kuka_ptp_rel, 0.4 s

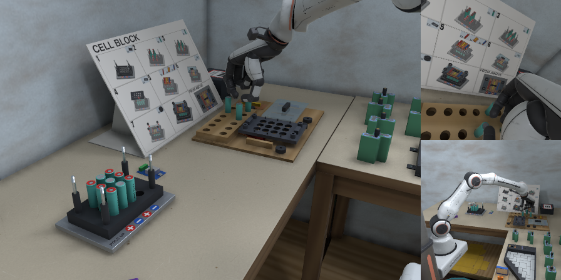R joints 40 37 73 15 45 -45, 695 -418 81, 5 11 -99, 93 -37 0, 7, tips 24 46 154, 25 87 157, 9 61 105, -14 57 93, -31 56 84. Torso joints 395. Base. Camera 173 497 469, 51 -74 -44, -83 -56 0

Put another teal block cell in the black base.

PTP_REL {A1 -0.12, A2 -0.28, A3 0.35, A4 -0.01, A5 -0.14, A6 0.16}
GRIP(6.7)
